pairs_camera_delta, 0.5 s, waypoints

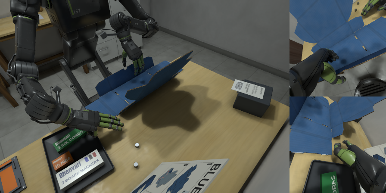R -193 136 648, 5 71 71, 97 -20 13, 47, tips 51 87 76, 26 143 97, 4 154 102, -18 145 97, -19 38 55. L -73 -142 843, -11 67 74, -73 -56 39, 68, tips 15 -5 125, 21 -89 126, 4 -89 125, -13 -89 122, -28 -91 109. Base. Camera 1327, -5 -72 -70

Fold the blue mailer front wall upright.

R: position x=+46 y=-9 z=+15 rotation rx=-0.4 ry=+0.3 rz=+0.0 thumb thumb_x=+0 thumb_y=+0 thumb_z=+0 index index_x=+0 index_y=-1 index_z=+1 middle middle_x=+0 middle_y=-1 middle_z=+1 ring ring_x=+0 ring_y=+0 ring_z=+0 little little_x=+0 little_y=+1 little_z=+0 | L: position x=+7 y=+33 z=+26 rotation rx=+0.1 ry=+0.2 rz=+0.0 grip=+1 thumb thumb_x=+1 thumb_y=+0 thumb_z=+0 index index_x=+0 index_y=+0 index_z=+0 middle middle_x=+0 middle_y=+1 middle_z=+0 ring ring_x=+0 ring_y=+0 ring_z=+0 little little_x=+0 little_y=+0 little_z=+0 | base forward=+0 left=+0 turn_left=+0.0
